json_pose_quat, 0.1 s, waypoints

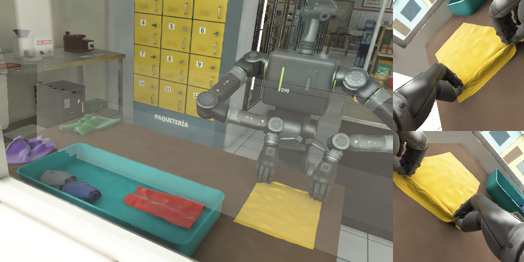R 340 13 818, 2 1 -100, 98 18 2, 0, tips 12 44 122, 22 51 126, 4 50 125, -13 54 122, -30 57 112. L 339 193 817, 1 0 -100, -98 17 -1, 0, tips 12 -42 123, 21 -51 126, 3 -55 126, -14 -57 124, -30 -58 112. Base. Camera 1489 221 1463, -83 -40 -38, -46 88 9
{"right": {"position": [0.340, 0.013, 0.818], "rotation": [0.005, 0.640, 0.768, 0.008], "gripper": 0.000, "thumb": [0.012, 0.044, 0.122], "index": [0.022, 0.051, 0.126], "middle": [0.004, 0.050, 0.125], "ring": [-0.013, 0.054, 0.122], "little": [-0.030, 0.057, 0.112]}, "left": {"position": [0.339, 0.193, 0.817], "rotation": [0.003, -0.643, 0.766, -0.006], "gripper": 0.000, "thumb": [0.012, -0.042, 0.123], "index": [0.021, -0.051, 0.126], "middle": [0.003, -0.055, 0.126], "ring": [-0.014, -0.057, 0.124], "little": [-0.030, -0.058, 0.112]}, "base": [0.000, 0.000, 0.000]}

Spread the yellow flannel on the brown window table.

{"right": {"position": [0.335, 0.013, 0.817], "rotation": [0.004, 0.640, 0.768, 0.007], "gripper": 0.067, "thumb": [0.016, 0.005, 0.124], "index": [0.021, 0.086, 0.125], "middle": [0.005, 0.089, 0.124], "ring": [-0.013, 0.086, 0.122], "little": [-0.028, 0.087, 0.109]}, "left": {"position": [0.335, 0.193, 0.816], "gripper": 0.064, "thumb": [0.015, -0.006, 0.124], "index": [0.020, -0.088, 0.124], "middle": [0.004, -0.085, 0.125], "ring": [-0.013, -0.083, 0.122], "little": [-0.029, -0.086, 0.110]}}
